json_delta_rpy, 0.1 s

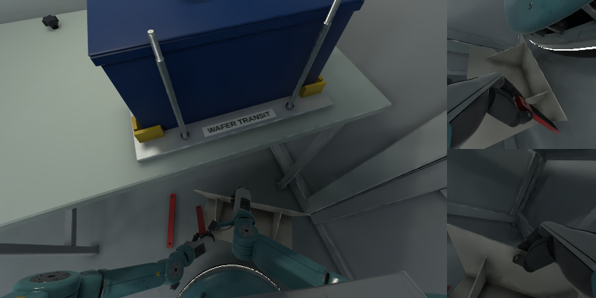R 448 -70 330, 28 19 -94, 85 -50 16, 0, tips 15 38 123, 21 49 125, 5 52 125. L 352 62 219, 54 6 -84, -6 100 3, 12, tips 16 -27 124, 15 -64 125, 7 -44 63. Base. Head -8 62. Camera 281 -9 1046, 46 -6 -88, -14 -99 0

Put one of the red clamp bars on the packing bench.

{"right": {"position": {"x": 0.3, "y": 0.1, "z": -5.5}}, "left": {"position": {"x": 1.7, "y": 0.2, "z": 0.4}, "grip": 0.00}}
